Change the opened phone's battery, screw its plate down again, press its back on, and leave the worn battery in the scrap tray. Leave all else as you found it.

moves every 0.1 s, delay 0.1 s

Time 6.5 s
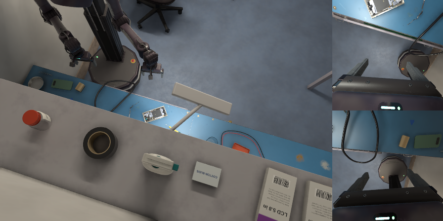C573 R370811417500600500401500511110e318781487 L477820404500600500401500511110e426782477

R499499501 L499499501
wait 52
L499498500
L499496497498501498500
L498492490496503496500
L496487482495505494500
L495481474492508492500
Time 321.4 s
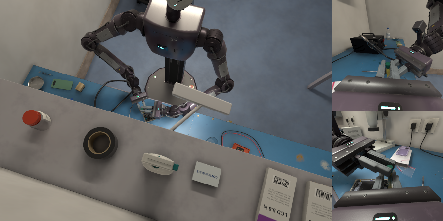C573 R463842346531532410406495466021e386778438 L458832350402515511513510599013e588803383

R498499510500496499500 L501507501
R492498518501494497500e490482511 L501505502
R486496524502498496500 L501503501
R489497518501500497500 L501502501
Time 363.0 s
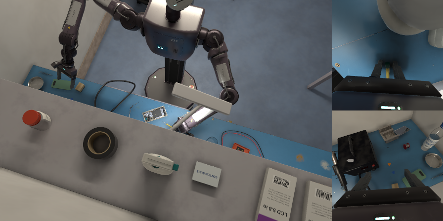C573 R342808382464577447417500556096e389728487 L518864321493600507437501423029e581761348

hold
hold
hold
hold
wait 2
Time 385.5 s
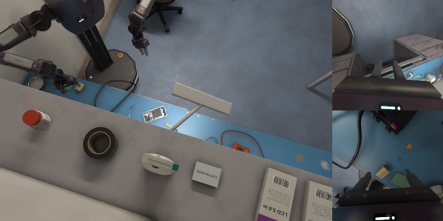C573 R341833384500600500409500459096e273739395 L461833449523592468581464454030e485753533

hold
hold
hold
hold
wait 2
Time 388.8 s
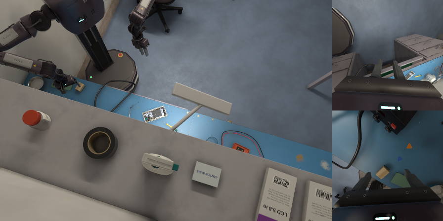C573 R341833384500600500409500459096e273739395 L461833449523592468581464454030e485753533

hold
hold
hold
hold
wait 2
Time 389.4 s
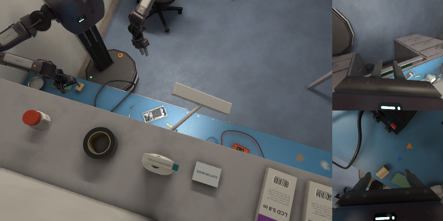C573 R341833384500600500409500459096e273739395 L461833449523592468581464454030e485753533

hold
hold
hold
hold
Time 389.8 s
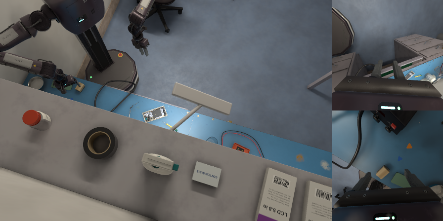C573 R341833384500600500409500459096e273739395 L461833449523592468581464454030e485753533

hold
hold
hold
hold
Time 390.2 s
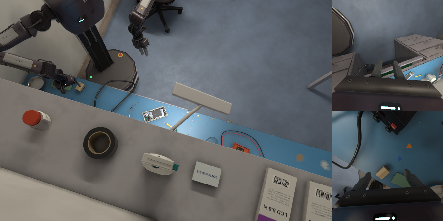C573 R341833384500600500409500459096e273739395 L461833449523592468581464454030e485753533

hold
hold
hold
hold
hold
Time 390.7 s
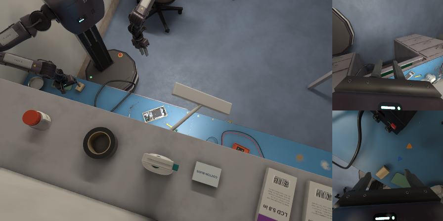C573 R341833384500600500409500459096e273739395 L461833449523592468581464454030e485753533

hold
hold
hold
hold
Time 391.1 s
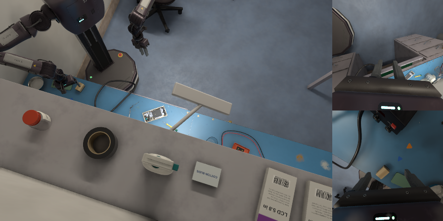C573 R341833384500600500409500459096e273739395 L461833449523592468581464454030e485753533

hold
hold
hold
hold
hold
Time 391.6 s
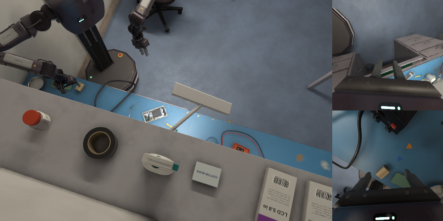C573 R341833384500600500409500459096e273739395 L461833449523592468581464454030e485753533

hold
hold
hold
hold
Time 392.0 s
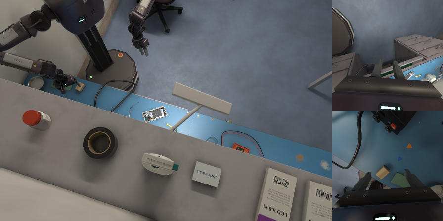C573 R341833384500600500409500459096e273739395 L461833449523592468581464454030e485753533

hold
hold
hold
hold
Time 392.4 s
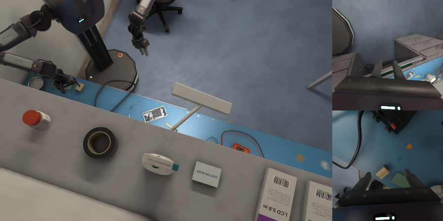C573 R341833384500600500409500459096e273739395 L461833449523592468581464454030e485753533

hold
hold
hold
hold
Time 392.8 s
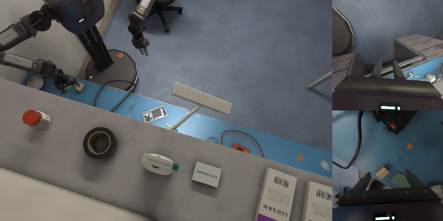C573 R341833384500600500409500459096e273739395 L461833449523592468581464454030e485753533

hold
hold
hold
hold
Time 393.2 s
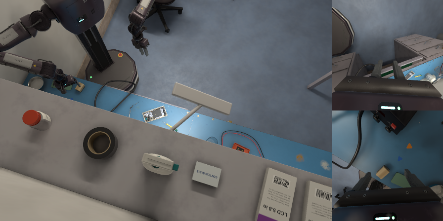C573 R341833384500600500409500459096e273739395 L461833449523592468581464454030e485753533

hold
hold
hold
hold
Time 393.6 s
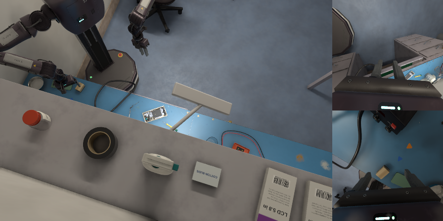C573 R341833384500600500409500459096e273739395 L461833449523592468581464454030e485753533

hold
hold
hold
R493497496500498500500
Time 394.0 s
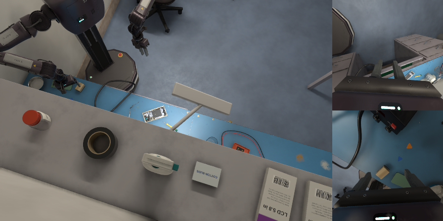C573 R341833384500600500409500458096e273739395 L461833449523592468581464454030e485753533

R485495490500494501500
R473492483500490502500
R463489475500487502500
R456488470500485503500
